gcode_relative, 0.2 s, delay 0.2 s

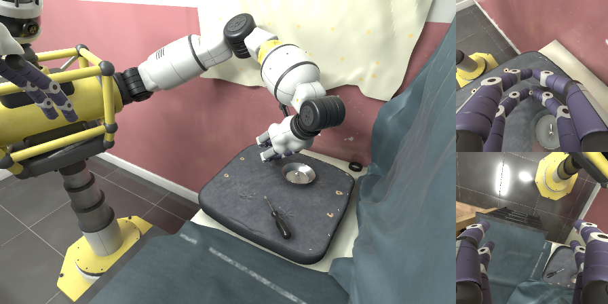R 479 -83 398, 0 0 -100, -58 81 0, 202, tips 29 -117 235, 29 116 235, -29 116 235, -29 -116 235. L 615 604 124, -61 22 -76, 34 94 0, 0, tips 29 12 234, 29 -11 234, -29 -15 235, -29 12 235. Camera 1106 -32 672, -62 53 -58, 65 76 0

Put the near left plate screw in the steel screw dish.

T2 G91 G1 X27.2 Y9.4 Z3.6 A-0.7 B-1.5 C-1.6 S0.0
